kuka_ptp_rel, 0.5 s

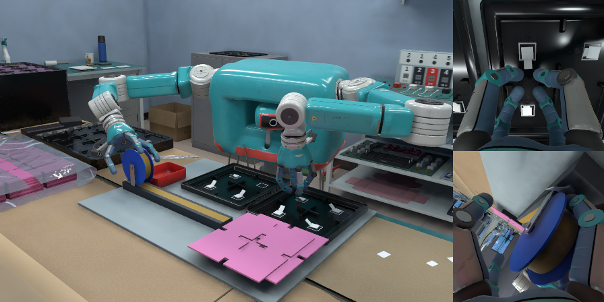R joints 61 72 -52 105 115 -44 -123, 525 -186 841, 27 76 -59, -92 38 7, 109, tips 0 -61 123, 59 0 124, 0 61 123, -61 0 123. L joints 82 61 -65 120 103 -97 23, 362 206 808, -21 4 -98, -56 81 16, 22, tips 0 18 123, 18 0 123, 0 -17 123, -18 0 123. Torso joints 273. Base. Camera 1293 535 1219, -82 -48 -31, -51 86 2

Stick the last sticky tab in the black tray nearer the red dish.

R: PTP_REL {A1 -0.58, A2 0.51, A3 0.52, A4 0.04, A5 0.59, A6 -0.26, A7 -0.73}
R: GRIP(109.6)
R: SET_index({index_x 2.6, index_y 0.0, index_z -0.2})
